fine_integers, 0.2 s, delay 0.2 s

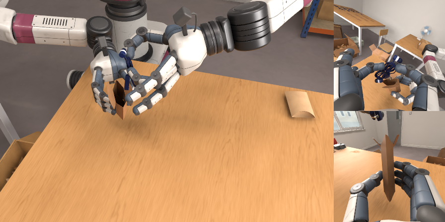R 608 208 117, 82 54 -18, 55 -84 0, 20, tips 0 -20 145, 23 18 146, 0 18 146, -23 17 146. L 664 264 281, 44 -87 -22, -84 -49 24, 20, tips 0 21 128, 23 -83 142, 0 -17 131, -23 -83 142. Camera 1081 456 643, -66 -18 -73, -27 96 0
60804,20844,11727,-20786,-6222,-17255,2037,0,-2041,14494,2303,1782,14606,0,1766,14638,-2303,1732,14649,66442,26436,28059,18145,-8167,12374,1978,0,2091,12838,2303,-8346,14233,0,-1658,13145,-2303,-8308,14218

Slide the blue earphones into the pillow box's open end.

60803,20842,11718,-20785,-6215,-17262,567,0,-1387,14304,2303,1253,14509,0,1422,14562,-2303,1383,14548,66867,25250,26018,16978,-6296,14814,485,0,1792,12687,2303,-8287,14212,0,-1056,12855,-2303,-8294,14222
